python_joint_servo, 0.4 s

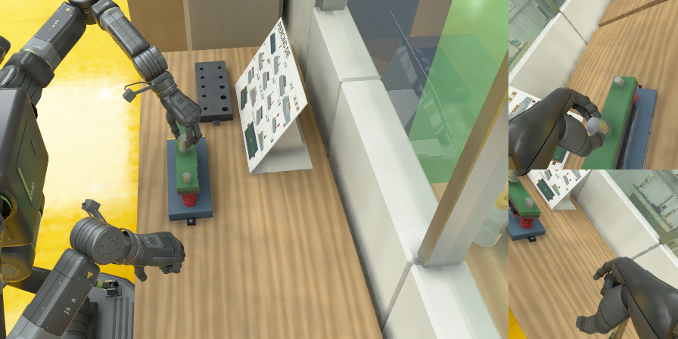R joints 70 79 -45 132 86 -77 27, 371 -273 219, 0 0 -100, 91 42 0, 47, tips 15 4 124, 15 90 125, 6 43 74, -10 40 66, -21 39 60. L joints 120 58 -115 122 87 -47 24, 429 158 166, 0 0 -100, -74 67 0, 23, tips 15 -26 124, 24 -64 126, 6 -64 126, -10 -44 56, -22 -42 51. Torso joints 292. Base. Camera 476 -871 1163, 10 67 -74, 99 -13 1
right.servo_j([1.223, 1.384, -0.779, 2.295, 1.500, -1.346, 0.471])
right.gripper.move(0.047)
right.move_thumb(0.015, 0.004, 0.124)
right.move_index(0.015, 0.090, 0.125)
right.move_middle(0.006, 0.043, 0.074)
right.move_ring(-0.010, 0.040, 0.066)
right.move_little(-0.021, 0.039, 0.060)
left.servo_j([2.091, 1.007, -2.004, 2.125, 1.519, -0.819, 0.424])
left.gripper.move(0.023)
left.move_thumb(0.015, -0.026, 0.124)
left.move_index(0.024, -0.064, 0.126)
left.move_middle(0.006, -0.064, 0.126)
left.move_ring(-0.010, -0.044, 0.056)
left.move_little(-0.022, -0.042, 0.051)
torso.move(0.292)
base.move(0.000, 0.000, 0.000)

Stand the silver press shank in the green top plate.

right.servo_j([1.222, 1.383, -0.780, 2.295, 1.499, -1.345, 0.471])
right.gripper.move(0.048)
left.servo_j([1.830, 0.977, -1.731, 1.858, 2.071, -1.018, -0.654])
left.gripper.move(0.008)
left.move_thumb(0.017, -0.054, 0.115)
left.move_index(0.021, -0.048, 0.120)
left.move_middle(0.006, -0.050, 0.120)
left.move_ring(-0.010, -0.043, 0.056)
left.move_little(-0.021, -0.041, 0.051)
base.move(0.000, 0.000, 0.001)
